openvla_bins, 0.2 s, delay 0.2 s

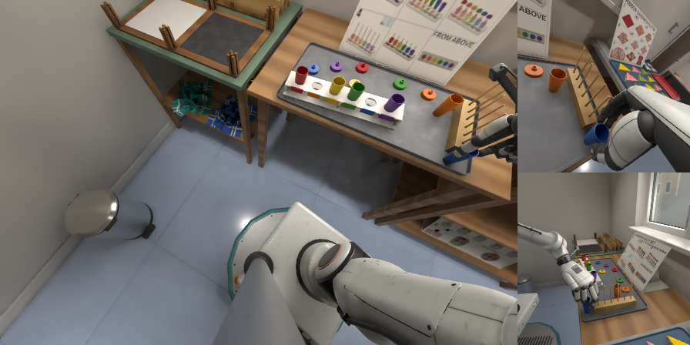R 597 -62 531, 0 37 93, 97 -21 8, 44, tips 22 35 176, 33 100 178, 8 101 178, -14 57 93, -30 55 84. Base. Camera 550, 0 -37 -93

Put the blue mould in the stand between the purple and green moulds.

128 128 128 128 128 128 88 128 128 128 128 128 128 128 128 128 128 128 128 128 128 128 128 128 128
